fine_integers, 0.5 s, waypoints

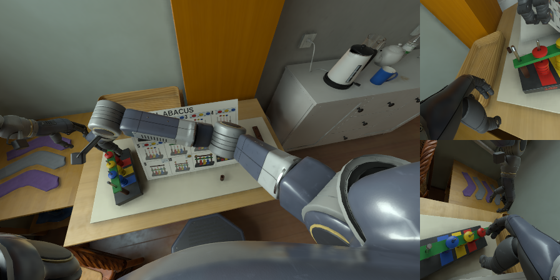R 430 278 203, 1 0 -100, 54 84 1, 44, tips 15 18 124, 24 77 125, 7 77 125, -10 41 62, -21 39 56. L 550 464 140, 0 0 -100, -64 77 0, 46, tips 15 -16 125, 24 -78 126, 7 -77 125, -10 -40 66, -22 -39 60. Base. Head -11 57. Camera 102 -10 688, 53 -11 -84, -20 -98 0
43048,27796,20330,8750,30046,61,4384,1452,1777,12411,2407,7654,12547,662,7666,12533,-965,4055,6190,-2133,3899,5632,54981,46393,13979,10646,-29524,8,4632,1483,-1581,12472,2366,-7758,12555,650,-7669,12495,-1018,-4003,6596,-2157,-3866,5993,0,0,0,-1992,10012

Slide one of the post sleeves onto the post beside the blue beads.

35004,11170,16162,2965,31184,-45,4433,1462,1749,12413,2407,7592,12549,658,7713,12470,-963,4111,6564,-2147,3922,5999,54988,46350,14006,10650,-29530,-9,4649,1495,-1544,12471,2363,-7764,12552,647,-7676,12491,-1025,-3999,6596,-2127,-3863,5995,5,6,-1,-2020,10013
